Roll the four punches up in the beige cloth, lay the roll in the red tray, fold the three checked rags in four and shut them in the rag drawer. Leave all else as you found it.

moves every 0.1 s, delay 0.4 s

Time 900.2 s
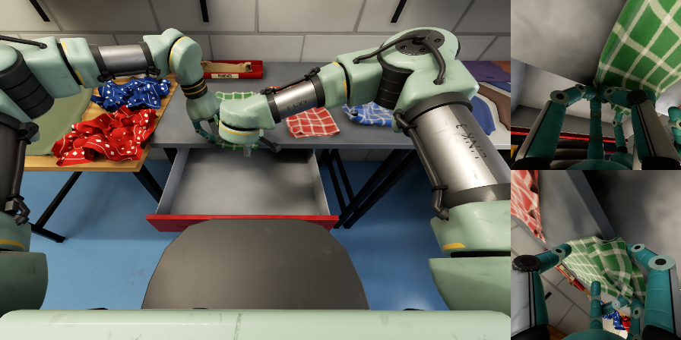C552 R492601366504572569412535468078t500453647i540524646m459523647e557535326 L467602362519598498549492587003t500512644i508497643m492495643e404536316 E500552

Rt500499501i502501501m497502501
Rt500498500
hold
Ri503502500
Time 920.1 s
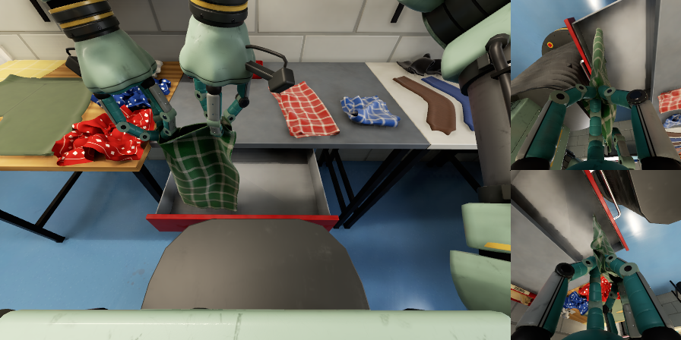C552 R482554317486599505411490455000t500495647i509507649m494502649e559511318 L455559317517598491485511598003t500512644i507497643m492495643e383510290 E500552

R501510508 L501511508
R502510509 L501511508
R502510509 L501510509
R502510509 L501510509
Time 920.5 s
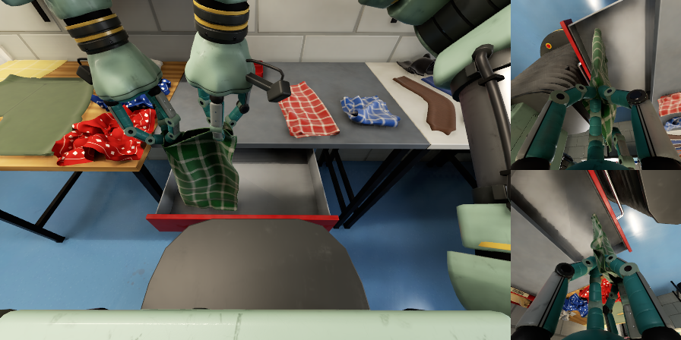C552 R482558320486599505411490455000t500495647i509507649m494502649e559514319 L455563320518598491485511598003t500512644i507497643m492495643e383512292 E500552

R501510509 L501509509
R501509509 L501510509
R501509509 L501510509
R501509509 L501510509
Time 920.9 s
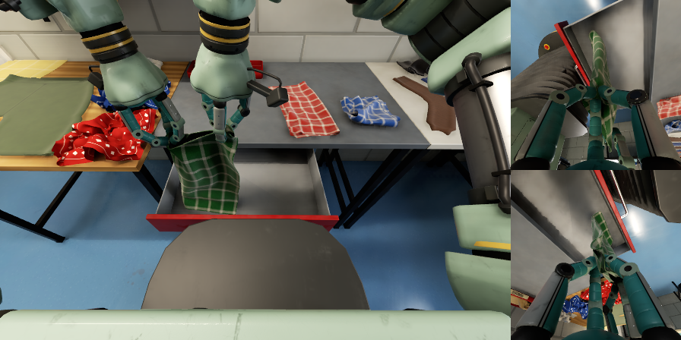C552 R482562323486599505411490455000t500495647i509507649m494502649e560516320 L455567323518598491485511598003t500512644i507497643m492495643e384514293 E500552

R501509509 L501509509
R502509509 L501509509
R502509509 L501509509501500501500
R501509509 L501509509
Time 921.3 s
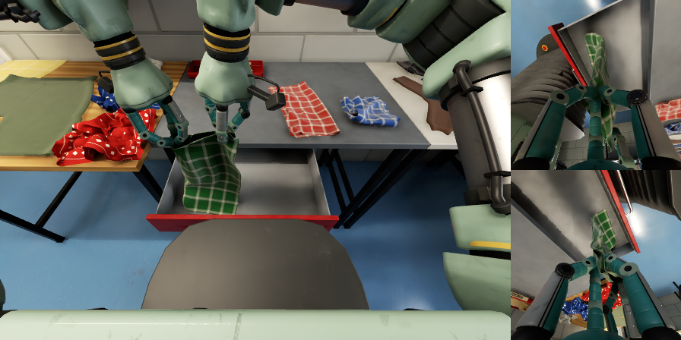C552 R482566326486599505411490455000t500495647i509507649m494502649e560519321 L455571326518598491485511598003t500512644i507497643m492495643e384516295 E500552

R501509510 L501509510
R501509510 L501509510501499500500
R501509510 L501509510
R501509510 L501509509502499500500
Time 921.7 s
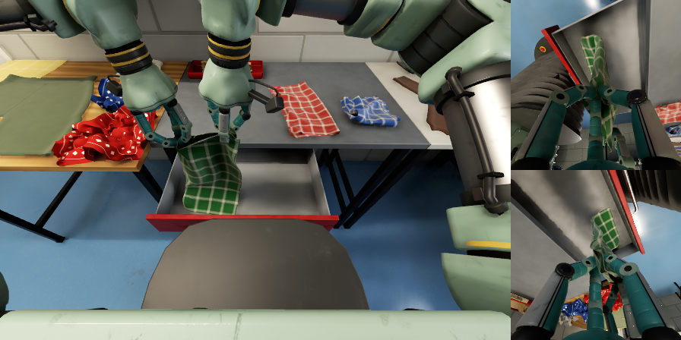C552 R482569329486599505411490455000t500495647i509507649m494502649e560521322 L455574329517598492485511598003t500512644i507497643m492495643e385518297 E500552

R501509510 L501509510
R501508510 L501509510
R502508509 L500509510501500500500
R502508510 L500508510501500500500
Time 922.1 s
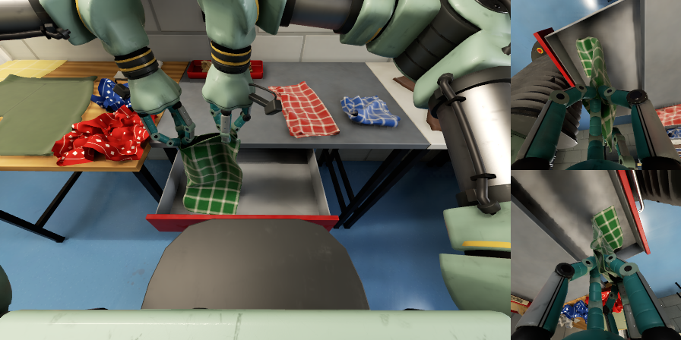C552 R482573333486599505411490455000t500495647i509507649m494502649e560523323 L455578333517598493484510598003t500512644i507497643m492495643e386520299 E500552

R502508510 L501508510502500500500
R501508510 L501508510
R501508510 L501508510
R501508510 L501508510502500500500
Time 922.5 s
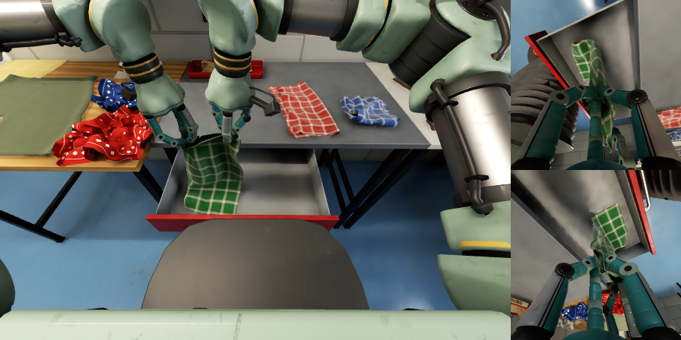C552 R482576337486599505411490455000t500495647i509507649m494502649e560526323 L455581337517598494484509598003t500512644i507497643m492495643e387522300 E500552

R501508511 L501509510
R501508510 L501509510
R501508510 L501508510502499501500
R501508510 L500508511
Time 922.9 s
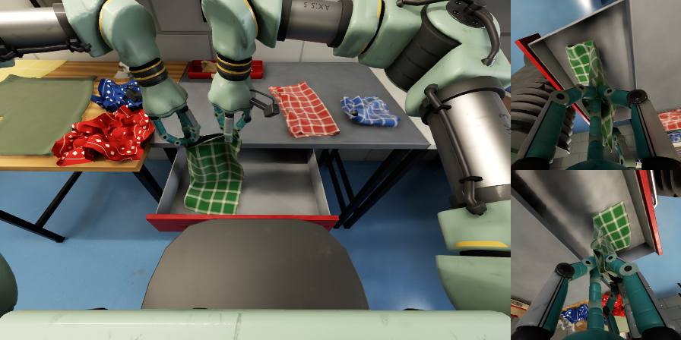C552 R482579340486599505411490455000t500495647i509507649m494502649e559528324 L455584340517598496484507598003t500512644i507497643m492495643e388523302 E500552

R501508510 L501508510
R501508510 L501509510502500500500
R501508510 L501508510
R501508510 L500508510502500500500e505503505
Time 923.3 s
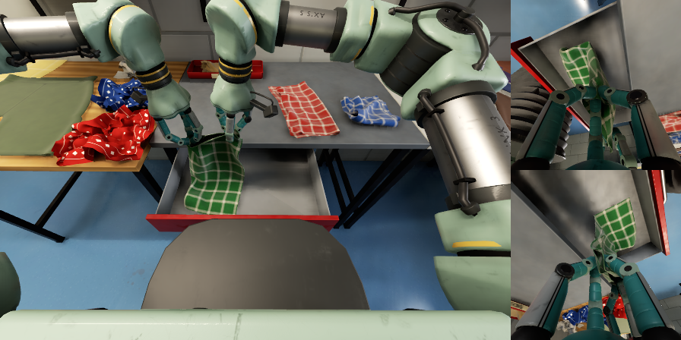C552 R482582344486599505411490455000t500495647i509507649m494502649e559530324 L455587344517598497483506598003t500512644i507497643m492495643e389525303 E500552

R502508511501500500500 L500508510
R502508511 L501508511502499500500
R502508511 L501508511502499500500
R501507510502500500500 L501508510
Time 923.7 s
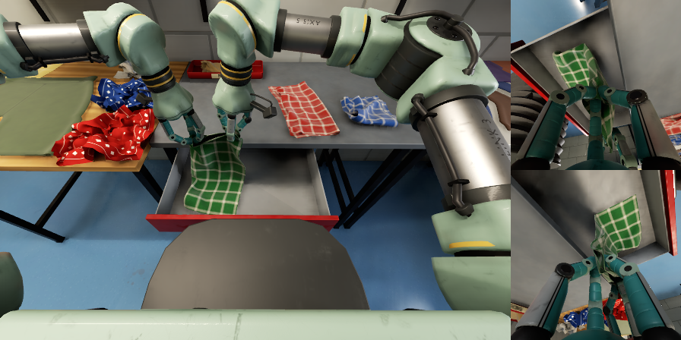C552 R482585348486599505411490455000t500495647i509507649m494502649e558532325 L455590348517599499484504599003t500512644i507497643m492495643e390527305 E500552

R501507510 L501508510503500500500
R501507510502500500500 L501507510
R501508511502501500500 L501507511503500500500
R501508511502501500500 L501507511
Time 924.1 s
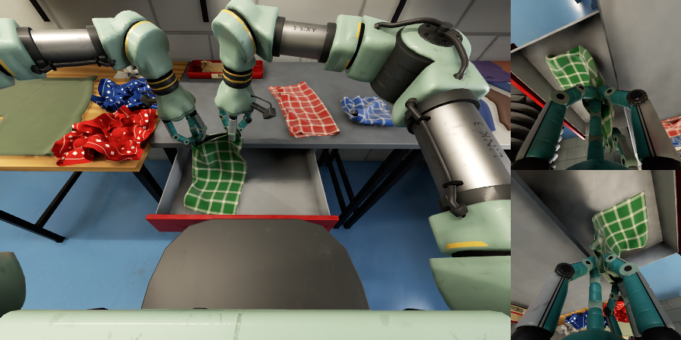C552 R482588352486599506411490455000t500495647i509507649m494502649e557534325 L455593352517598501483502598003t500512644i507497643m492495643e391528306 E500552

R501507511502501500500 L500508511503499500500
R501507510502500500500 L500507510
R501504506502500500500 L500505507
hold
